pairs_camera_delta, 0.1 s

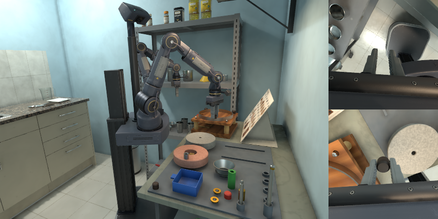R 294 36 1125, 5 97 25, -74 20 -64, 25. L 107 -120 1599, 5 97 25, 6 25 -97, 22. Base. Camera 503, -5 -97 -25

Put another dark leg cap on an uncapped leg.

R: position x=+43 y=-15 z=+32 rotation rx=+0.2 ry=-2.9 rz=-0.9 grip=-25 | L: position x=+0 y=+0 z=+0 | base forward=+0 left=+0 turn_left=+0.0
